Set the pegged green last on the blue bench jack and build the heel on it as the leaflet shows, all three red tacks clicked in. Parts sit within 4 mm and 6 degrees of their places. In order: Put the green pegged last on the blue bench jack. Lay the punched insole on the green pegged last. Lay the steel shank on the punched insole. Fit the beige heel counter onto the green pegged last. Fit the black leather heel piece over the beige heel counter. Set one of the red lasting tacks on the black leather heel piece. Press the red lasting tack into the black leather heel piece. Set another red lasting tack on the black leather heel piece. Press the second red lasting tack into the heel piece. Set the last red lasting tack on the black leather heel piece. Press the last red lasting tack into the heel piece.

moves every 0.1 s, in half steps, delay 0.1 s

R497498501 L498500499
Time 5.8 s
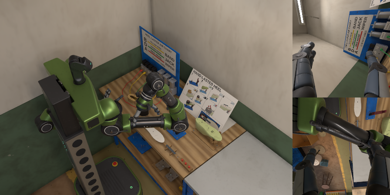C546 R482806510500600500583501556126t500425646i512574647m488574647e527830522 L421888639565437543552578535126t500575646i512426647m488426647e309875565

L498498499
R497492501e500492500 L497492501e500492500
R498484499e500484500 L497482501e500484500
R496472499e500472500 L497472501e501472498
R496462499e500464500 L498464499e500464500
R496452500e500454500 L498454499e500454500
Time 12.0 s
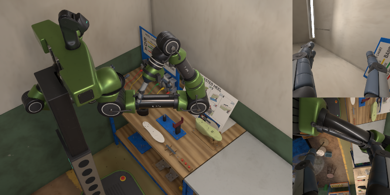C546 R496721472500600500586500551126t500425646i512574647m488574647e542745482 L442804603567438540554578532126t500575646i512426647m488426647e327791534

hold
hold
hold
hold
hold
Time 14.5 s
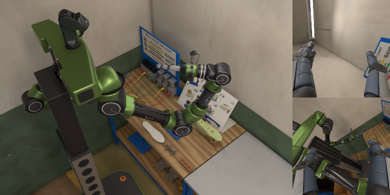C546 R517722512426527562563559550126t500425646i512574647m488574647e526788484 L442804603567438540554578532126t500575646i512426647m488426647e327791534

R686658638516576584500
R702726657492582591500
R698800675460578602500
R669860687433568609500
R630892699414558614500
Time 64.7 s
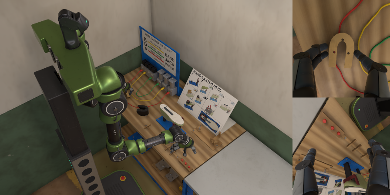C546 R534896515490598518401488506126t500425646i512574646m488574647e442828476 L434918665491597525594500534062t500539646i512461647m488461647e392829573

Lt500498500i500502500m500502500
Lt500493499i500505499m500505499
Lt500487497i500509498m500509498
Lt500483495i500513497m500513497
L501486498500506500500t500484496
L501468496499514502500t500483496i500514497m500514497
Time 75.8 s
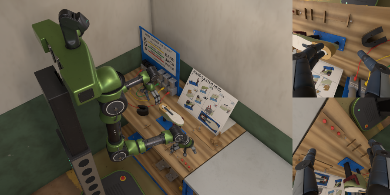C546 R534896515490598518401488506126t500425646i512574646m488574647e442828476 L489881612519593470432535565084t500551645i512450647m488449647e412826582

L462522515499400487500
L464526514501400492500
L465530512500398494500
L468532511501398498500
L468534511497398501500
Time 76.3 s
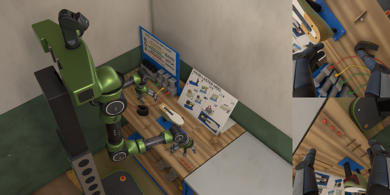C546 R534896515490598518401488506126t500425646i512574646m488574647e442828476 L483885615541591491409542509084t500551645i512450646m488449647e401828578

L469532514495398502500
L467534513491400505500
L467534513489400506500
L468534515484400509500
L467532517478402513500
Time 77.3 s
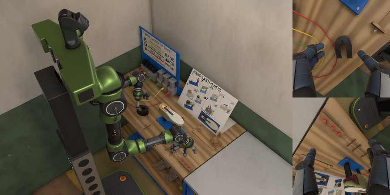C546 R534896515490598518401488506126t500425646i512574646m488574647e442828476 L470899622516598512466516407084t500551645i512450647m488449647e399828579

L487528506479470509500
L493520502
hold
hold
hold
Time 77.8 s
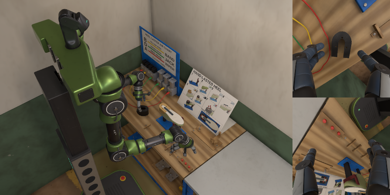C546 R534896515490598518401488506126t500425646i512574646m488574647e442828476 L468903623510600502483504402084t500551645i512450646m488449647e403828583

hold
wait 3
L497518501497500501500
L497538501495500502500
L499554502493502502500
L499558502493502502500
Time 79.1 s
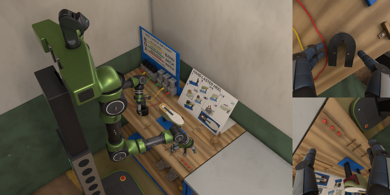C546 R534896515490598518401488506126t500425646i512574646m488574647e442828476 L468915623509600498482499402084t500551645i512450647m488449647e408826588

hold
L498500499
hold
Lt500495500i500504500m500504500
Lt500487500i500512500m500512500
Lt500487500i500512500
Lt500487500i500512500m500512500
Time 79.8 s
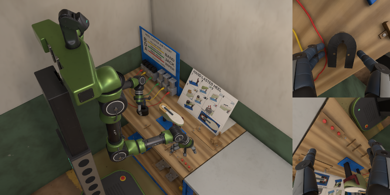C546 R534896515490598518401488506126t500425646i512574646m488574647e442828476 L468916623509600498482499402077t500547645i512453647m488453647e408826588

Lt500488500i500512500m500512500
Lt500497500i500507500m500507500
Lt500495499i500504499m500504499
Lt500488498i500508499m500508499
L499496497t500482496i500511498m500511498
L499484497503506499500
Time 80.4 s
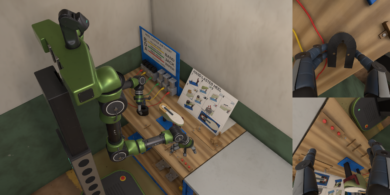C546 R534896515490598518401488506126t500425646i512574646m488574647e442828476 L468916623509600498482499402058t500537645i512463647m488463647e408826588

L501470498507514498500t500482496i500514498m500514498
L506462496514536497500
L510462495521558495500t500483497
L517464494524578492500
L520468493525590491500
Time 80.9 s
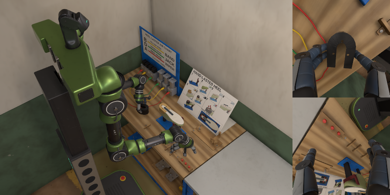C546 R534896515490598518401488506126t500425646i512574646m488574647e442828476 L469911623510599502468506405056t500536645i512463647m488462647e406827586

L520470493521596489500
L520472493518598488500
L519472495513600490500
L519472497508600490500
L519472497504600495500
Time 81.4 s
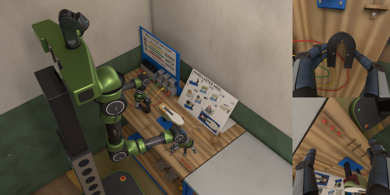C546 R534896515490598518401488506126t500425646i512574646m488574647e442828476 L473905622521597507420521444056t500536645i512463647m488462647e405827582

L519470497501600498500
L519470497501602503500
L519470497500602506500
L519470497501602509500
L519470495502600512500
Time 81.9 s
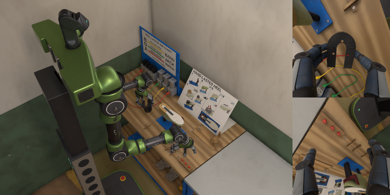C546 R534896515490598518401488506126t500425646i512574646m488574647e442828476 L477900622523597492403523507056t500536645i512463647m488462647e408827582

L519470495505600510500
L519470495506600511500
L519470495507602509500
L519470495508602507500
L520470493509602506500
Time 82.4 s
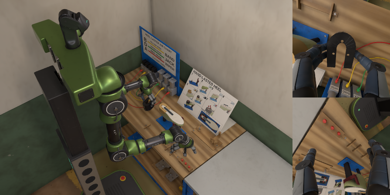C546 R534896515490598518401488506126t500425646i512574646m488574647e442828476 L481894621507598484427516567056t500536645i512463647m488462647e412826582

L520472493509600506500
L523472492509600504500
L524472494509600504500
L526472493510602502500
L526472493511602500500
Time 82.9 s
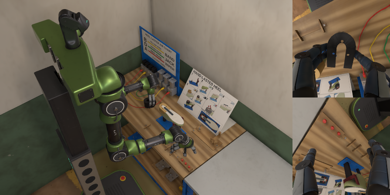C546 R534896515490598518401488506126t500425646i512574646m488574647e442828476 L486889620494599489486510598056t500536645i512463647m488462647e410827580

L528476489510602497500
L530476488510600495500
L534482490509596495500
L536488491509590495500
L533496492507576494500
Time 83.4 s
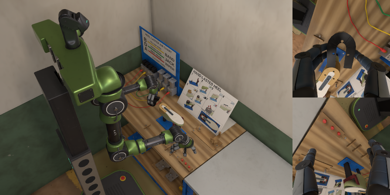C546 R534896515490598518401488506126t500425646i512574646m488574647e442828476 L491884618491600501551504586056t500536645i512463647m488462647e405828577

L526500493504560495500
L517502496504538495500
hold
hold
hold
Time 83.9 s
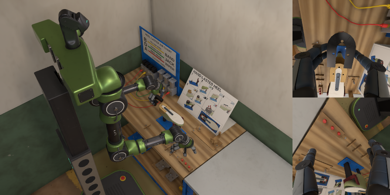C546 R534896515490598518401488506126t500425646i512574646m488574647e442828476 L497884617495600508580499560056t500536645i512463647m488462647e403828577

L498498499498500499500
hold
hold
hold
hold
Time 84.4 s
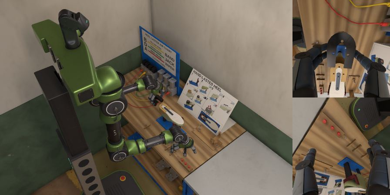C546 R534896515490598518401488506126t500425646i512574646m488574647e442828476 L497884617496600507580499560056t500536645i512463647m488462647e403828577

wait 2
L508504484499498502500
L521508468
L534512453
L538514446501500503500
L540514443
L540512443
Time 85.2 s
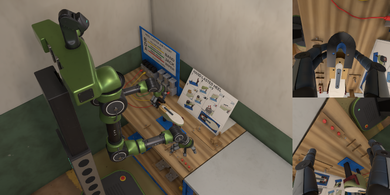C546 R534896515490598518401488506126t500425646i512574646m488574647e442828476 L501886612494600507580500561056t500536645i512463647m488462647e406828577

L536510447
L531508454498500499500
L523508464
L517506474
L511508483
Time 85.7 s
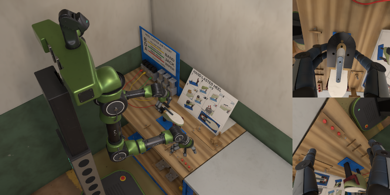C546 R534896515490598518401488506126t500425646i512574646m488574647e442828476 L508888602494600507580501560056t500536645i512463647m488462647e412826576

L506512491
hold
L499506497
hold
hold
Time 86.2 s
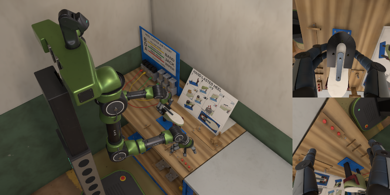C546 R534896515490598518401488506126t500425646i512574646m488574647e442828476 L510890600494600507580501560056t500536645i512463646m488462647e414826576

hold
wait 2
R497514501t500508500i500491500m500491500 Lt500492499i500507499m500507499
R498532499t500512500i500487500m500488500 Lt500499500i500501500m500501500
R498554499t500511500i500488500m500488500 Lt500502500i500498500m500498500
R500568500t500510500i500489500m500489500 Lt500503500i500497500m500497500
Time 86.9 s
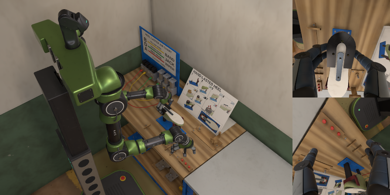C546 R534898515490598518401488506117t500432646i512566647m488566647e443828476 L510890600494600507580501560057t500536645i512462646m488462647e414826576

R498566499t500511500i500488500m500489500 Lt500503500i500496500m500496500
R498556499t500511500i500488500m500489500 Lt500509500i500492500m500493500
R496534499t500510500i500489500m500489500 Lt500510500i500492500m500492500
Rt500510500i500488500m500489500 Li500494500m500494500
Rt500511500i500488500m500489500
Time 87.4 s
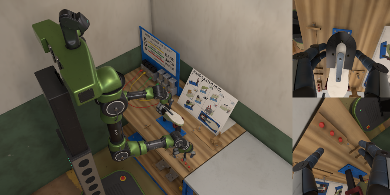C546 R534909515489598518401488506085t500447646i512549647m488550647e445829477 L510890600494600506580501560073t500545645i512455647m488455647e414826576

Rt500510500i500488500m500488500 L498496499t500502501
Rt500511500i500488500m500488500 L498476499
Rt500511500i500488500m500488500 L497452503500498500500
Rt500512500i500488500m500488500 L492424520500494500500
Rt500513500i500488500m500487500 L483412543500488500500
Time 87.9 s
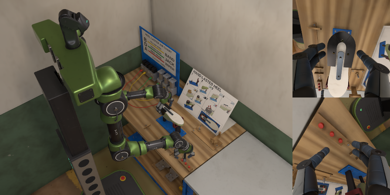C546 R534910515490598518401488506053t500463646i512533647m488534647e445829477 L510888600494600506580501561080t500549646i512452647m488452647e414826576

Rt500513500i500489500m500487500 L470434581500480500500
Rt500507500i500494500m500494500 L459466615500474500500
Rt500507500i500496500m500495500 L449498639500468500500
R499500502t500504499i500497499m500497499 L447514651502464501500
Rt500507497i500494498m500494498 L446522653502460501500
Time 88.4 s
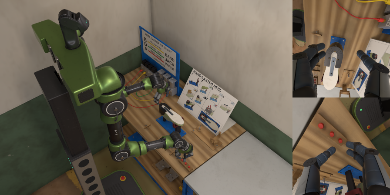C546 R534910515490598518401488506025t500478646i512520647m488520647e445829477 L505877615494600505571501570080t500549646i512452647m488452647e412826578

Rt500501500i500499500m500499500 L446524653502460501500
L446524653502460501500
Rt500498501 L447524651502462501500
L447524647502464501500
L450522637503468499500
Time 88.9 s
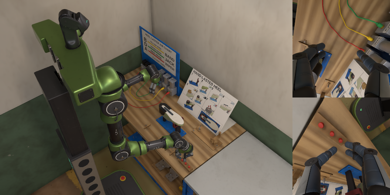C546 R534910515490598518401488506019t500481646i512517647m488518647e445829477 L495882645492600503550501586080t500549646i512452647m488452647e415825586

L458520612503476499500
L468514586503484499500
L479508552
hold
hold
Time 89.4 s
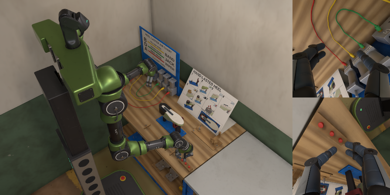C546 R534910515490598518401488506020t500481645i512518647m488518647e445829477 L487886666492600502536501593080t500549646i512452647m488452647e418822594

hold
hold
L498498499
R498498499
hold
L498498499
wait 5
R497498497
hold
hold
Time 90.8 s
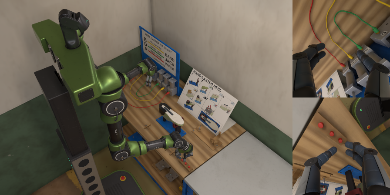C546 R534910515490598518401488506020t500481645i512518647m488518647e445829477 L487886667492600503536500593080t500549646i512452647m488452647e418822595

hold
hold
R498514499
R498530499500498500500
R498542499
R498544499501498498500
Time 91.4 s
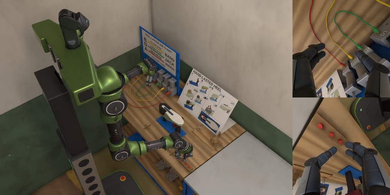C546 R534912515490598518401488506020t500481645i512518647m488518647e445829477 L487886667492600503536500593080t500549646i512452647m488452647e418822595

R496532499
R496518499
hold
hold
hold
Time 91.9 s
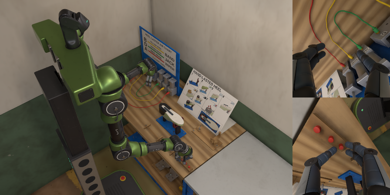C546 R534918515490598518401489505020t500481645i512518647m488518647e447829478 L487886667492600503536500593080t500549646i512452647m488452647e418822595

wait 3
Rt500505500i500495500m500495500
hold
Rt500505500m500494500
Rt500500499i500494500m500494500
Ri500493499m500494500
Ri500493499m500494500
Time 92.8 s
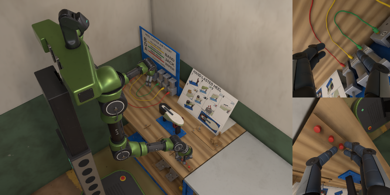C546 R534917515490598518401489505015t500482646i512516647m488512647e447829478 L487886667492600503536500593080t500549646i512452647m488452647e418822595

Ri500492499m500494500
hold
Rt500501500i500492499
Ri500491498
hold
Ri500490498
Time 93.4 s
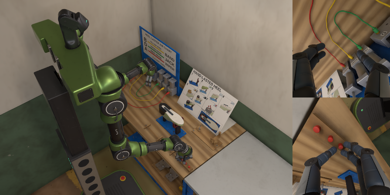C546 R534917515490598518401489505011t500480646i512514649m488504647e447829478 L487886667492600503536500593080t500549646i512452647m488452647e418822595

Rt500504498i500493497m500497498
Rt500509497i500489496m500493497
Rt500514495i500486494m500490495
Rt500511496i500490496m500493497
Rt500511496i500491496m500495498
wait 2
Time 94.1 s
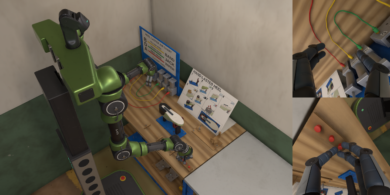C546 R534917515490598518401489505001t500483645i512509646m488495643e447829478 L487886667492600503536500593080t500549646i512452647m488452647e418822595

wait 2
R496500499
R496488499
R496474499
R495454502500498500500
R493440512500496500500t500505499i500493498m500501501
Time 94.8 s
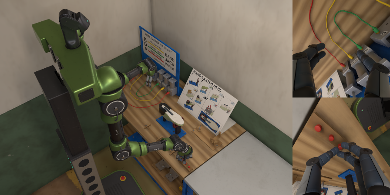C546 R534916515490598518401489505000t500487644i512508646m488495643e446829478 L487886667492600503536500593080t500549646i512452647m488452647e418822595

R482430545500488500500t500501500i500495499m500503502
R473422580500482500500i500495498
R462418614499474502500t500502500i500494498m500501501
R455414631499468502500t500504499i500493497
R451412640501462503500t500505498i500493497m500498499
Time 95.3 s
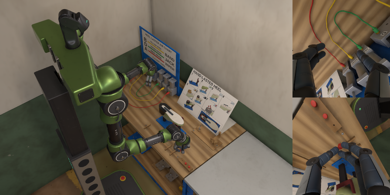C546 R530902527489598516401489495000t500485645i512508647m488498645e444829476 L487886667492600503536500593080t500549646i512452647m488452647e418822595

R450410644502460501500t500507498i500492497m500497499
R451412646502456501500t500507497i500491496m500496498
R448416649502456501500t500508497i500490496m500496498
R448424654501456503500t500509496i500488494m500496497
R447434657501456503500i500488495
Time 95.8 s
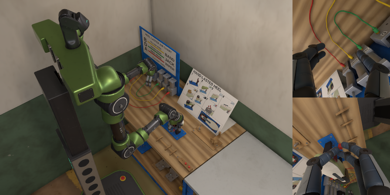C546 R521885555485598513406489468000t500487644i512508647m488496644e450829480 L487886667492600503536500593080t500549646i512452647m488452647e418822595

R446446659501458503500m500496498
R445456661502460501500t500508497i500487495
R444468659502464501500
R448476649502468501500
R458494617502478501500
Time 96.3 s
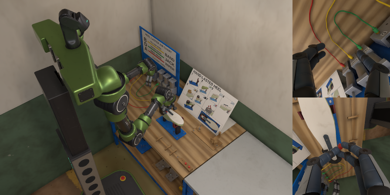C546 R510876586481598508418489444000t500488644i512508647m488496644e460826496 L487886667492600503536500593080t500549646i512452647m488452647e418822595

R470508581502486501500
R481514542
R492508516502496501500
Rt500504499i500490495m500499500
R499500497t500501500i500492496m500501501
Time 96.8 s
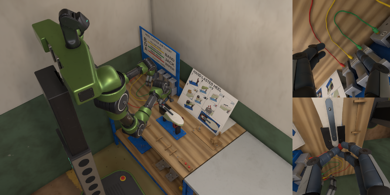C546 R505877599480598506423488437000t500487644i512508647m488496644e463823508 L487886667492600503536500593080t500549646i512452647m488452647e418822595

hold
hold
Ri500493497
hold
hold
hold
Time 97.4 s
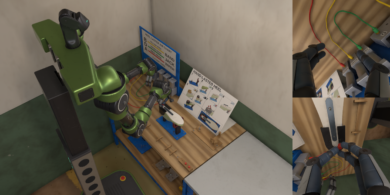C546 R505877599480598507423488437000t500485645i512507647m488497645e463823508 L487886667492600503536500593080t500549646i512452647m488452647e418822595

hold
R500498496
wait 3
R495504491509500488500
R492508486516500476500
R491512484516500476500
R494514489
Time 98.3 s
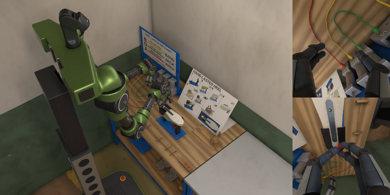C546 R505878599486598511423496437000t500485645i512507647m488497645e462824505 L487886667492600503536500593080t500549646i512452647m488452647e418822595

R496518494
R499522497
R500518500
hold
hold
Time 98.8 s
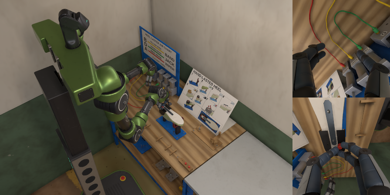C546 R505882598491599514423502437000t500485645i512507647m488497645e459825501 L487886667492600503536500593080t500549646i512452647m488452647e418822595

hold
hold
R504496501485500516500t500502500i500497499
R510492508471500529500t500501500i500499500
R512490509471500529500t500498500i500502500m500502500
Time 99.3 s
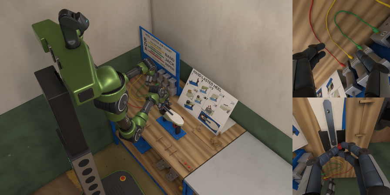C546 R505882598488599511423497437000t500485645i512508647m488497645e459825501 L487886667492600503536500593080t500549646i512452647m488452647e418822595

R509492506479500520500t500497500i500503500m500503500
Rt500496500i500503499m500505500
hold
Rt500501500i500503500m500504501
Rt500503500i500504500m500504501
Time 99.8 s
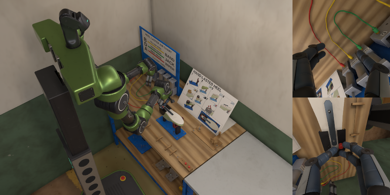C546 R506881599477597500424481438007t500481645i512512647m488501645e465821511 L487886667492600503536500593080t500549646i512452647m488452647e418822595

Rt500505500i500503500m500504501
Rt500502500m500511501
Rm500510501
hold
Rm500505501
